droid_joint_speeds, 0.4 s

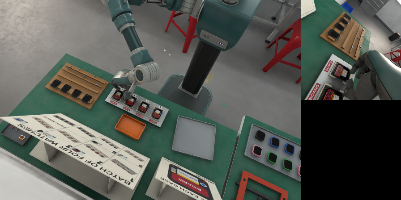R joints 112 36 -121 103 -95 101 -32, 518 -204 37, -1 1 -100, 6 -100 -1, 5, tips 17 33 106, 18 62 108, 6 43 74, -10 40 66, -21 40 60. Torso joints 552. Base. Camera 892 92 827, -45 -19 -87, -53 85 9

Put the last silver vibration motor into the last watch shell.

[0.10, 0.37, -0.19, -0.04, -0.23, -0.14, -0.38, 0.95, 0.000, 0.000, 0.000, 0.000, 0.000, 0.000, 0.000, 0.000, 0.000, 0.000, 0.000, 0.000, 0.000, 0.000, 0.000, -0.001, 0.000, 0.000, 0.000]
